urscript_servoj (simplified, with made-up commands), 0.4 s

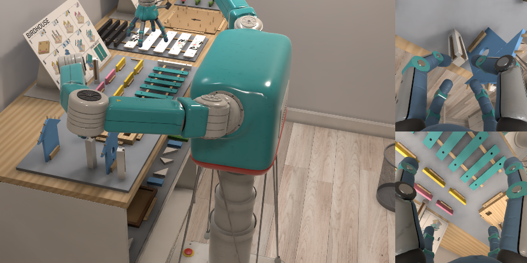R joints 95 79 -72 108 109 -95 -39, 428 -310 245, 0 1 -100, 0 100 1, 126, tips 0 -73 123, 72 0 123, 0 72 123, -72 0 123. L joints 93 56 -81 99 -72 90 -37, 439 198 153, -17 2 -99, -15 -99 0, 40, tips 0 26 123, 26 0 123, 0 -27 123, -27 0 123. Torso joints 391. Base. Camera -192 1414 1083, 19 -80 -57, -97 -26 4
right: servoj([1.6637, 1.3705, -1.2621, 1.8835, 1.9099, -1.6593, -0.6741])
right: rq_move(0)
right: set_thumb([0.000, -0.073, 0.123])
right: set_index([0.072, 0.000, 0.123])
right: set_middle([0.000, 0.072, 0.123])
right: set_ring([-0.072, 0.000, 0.123])
left: servoj([1.6296, 0.9696, -1.4061, 1.7332, -1.2515, 1.5758, -0.6383])
left: rq_move(175)
left: set_thumb([0.000, 0.026, 0.123])
left: set_index([0.026, 0.000, 0.123])
left: set_middle([0.000, -0.027, 0.123])
left: set_ring([-0.027, 0.000, 0.123])
set_torso([0.391])
set_base([0.000, 0.000, 0.0000])

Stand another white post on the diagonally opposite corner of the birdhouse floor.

left: servoj([1.5828, 0.9562, -1.4260, 1.7450, -1.2978, 1.5303, -0.6314])
left: rq_move(192)
left: set_thumb([0.000, 0.023, 0.123])
left: set_index([0.021, 0.000, 0.122])
left: set_middle([0.000, -0.021, 0.122])
left: set_ring([-0.021, 0.000, 0.122])
